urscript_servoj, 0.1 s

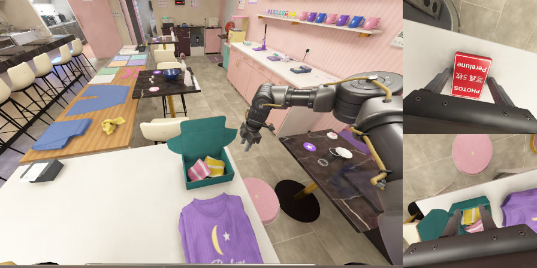R joints 99 25 -117 85 -66 12 50, 581 -224 222, -1 5 -100, -98 -18 0, 40. L joints 22 82 -125 127 17 -43 -85, 38 443 16, 0 0 -100, -21 98 0, 86. Torso joints 838. Base. Head 0 45. Camera 132 0 756, 71 0 -71, 0 -100 0
servoj([1.7300, 0.4347, -2.0345, 1.4826, -1.1481, 0.2142, 0.8745]) # right
rq_move(163) # right
servoj([0.3920, 1.4293, -2.1854, 2.2132, 0.2983, -0.7562, -1.4793]) # left
rq_move(57) # left
set_torso([0.838])
set_base([0.000, 0.000, 0.0000])
set_head([0.0009, 0.7852])

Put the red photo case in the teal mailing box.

servoj([0.3926, 1.4293, -2.1852, 2.2128, 0.2968, -0.7559, -1.4782]) # left
rq_move(64) # left
set_base([0.000, 0.000, -0.0001])
set_head([0.0024, 0.7852])
